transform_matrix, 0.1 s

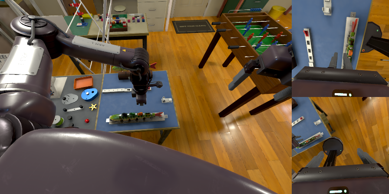R 386 -219 1229, 0 0 -100, 0 -100 0, 110. L 405 136 933, 0 0 -100, -93 -36 0, 18. Base. Head 18 59. Camera 119 20 1499, 49 16 -86, 30 -95 0
right matrix: 1.000 0.000 -0.001 0.386 0.000 -1.000 0.000 -0.219 -0.001 0.000 -1.000 1.229; gripper: 0.110
left matrix: 0.359 -0.933 0.000 0.405 -0.933 -0.359 0.002 0.136 -0.002 -0.001 -1.000 0.933; gripper: 0.018
base: 0.000 0.000 0.000
head: 0.307 1.028

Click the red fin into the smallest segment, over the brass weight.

right matrix: 1.000 0.000 -0.001 0.387 0.000 -1.000 0.000 -0.219 -0.001 0.000 -1.000 1.229
left matrix: 0.358 -0.934 -0.001 0.455 -0.934 -0.358 0.002 0.141 -0.003 0.000 -1.000 0.932; gripper: 0.022
